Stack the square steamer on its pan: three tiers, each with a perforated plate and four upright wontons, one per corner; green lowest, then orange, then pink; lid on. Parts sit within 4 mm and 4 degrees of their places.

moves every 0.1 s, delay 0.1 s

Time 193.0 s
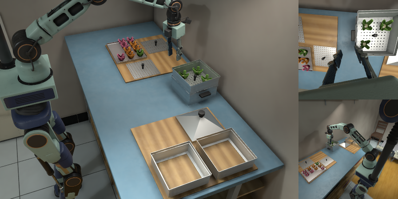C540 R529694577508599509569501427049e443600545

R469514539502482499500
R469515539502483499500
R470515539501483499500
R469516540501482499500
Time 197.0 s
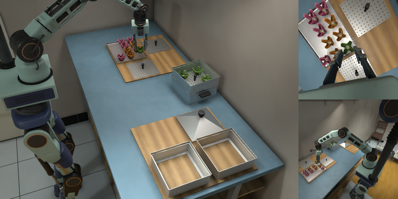C540 R486716633499598521600500506043e434604565

R523477466500512500500
R528481460500514500500
R528483459499514501500
R528483458499515501500
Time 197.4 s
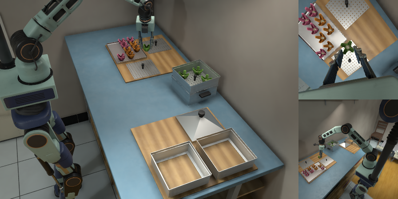C540 R496706618503598521599500488043e433595556

R528483460500515500500
R529483459500515500500
R529483457499514500500e501493486
R529483458499514500500e501494487
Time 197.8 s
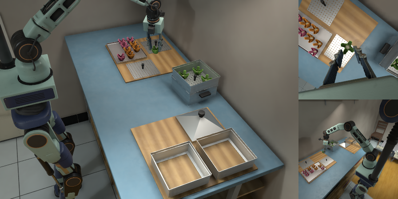C540 R508698600507598520594500466043e434591548

R528483459500515500500e502496487
R528483459500515500500e504497486
R529483458499515500500e505499486
R529486458499515500500e507502487
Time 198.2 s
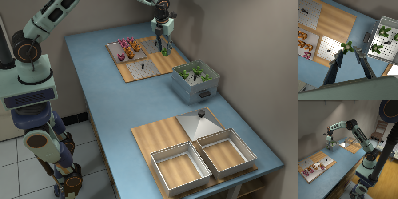C540 R520691581511598517584500446043e435589542

R529490457500515500500e508505488
R529494458500515500500
R530498456500516499500
R530501457500515499500
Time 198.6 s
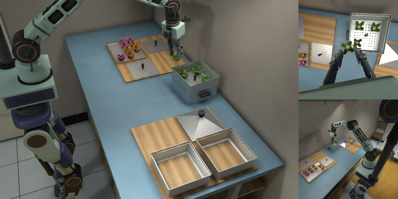C540 R533687563514598514569500428043e439591536

R531501455500515500500
R529505457500515500500
R526509463499513499500
R517511475499509499500
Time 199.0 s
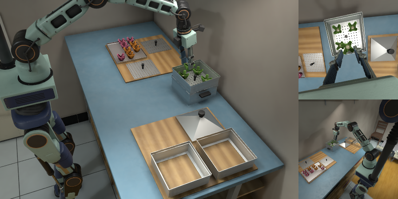C540 R545688543517598511551500414043e446598530

R509512487500505499500
R504508495500502499500
hold
hold
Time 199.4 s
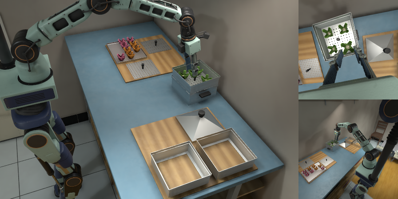C540 R549692538518598509546500411043e450603528

hold
hold
R500511501501502501500
R500523501501503501500
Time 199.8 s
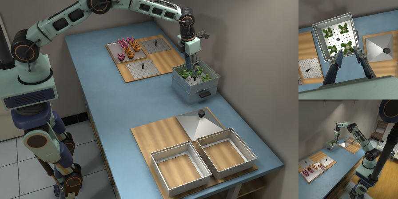C540 R549693538519598509545500411043e450603528

R501529501501502501500
R501528501
R500524500
R500518500
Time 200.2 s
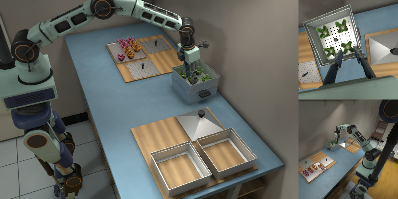C540 R549703539517598510543501410043e452608528

R500512500
R500507499
hold
R500501500
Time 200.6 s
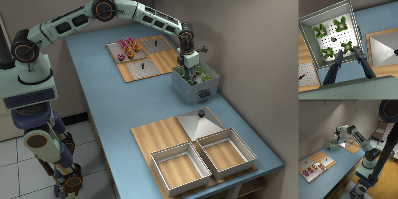C540 R549709538518598510543501410043e453611528

hold
hold
R500501500500500500504
hold
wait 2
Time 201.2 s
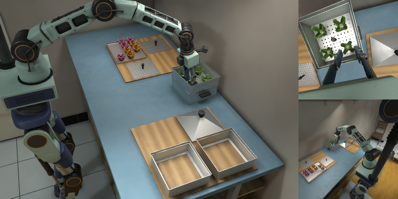C540 R549710538518598510543501410047e453611528

hold
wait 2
R500493500
R500484500500500500477
R499472499
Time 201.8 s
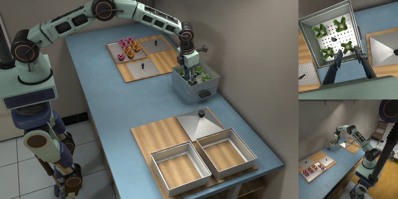C540 R549707538518598510543501410047e453610528

R498467496
R496469485499501499500
R492480472
R488491460499501499500
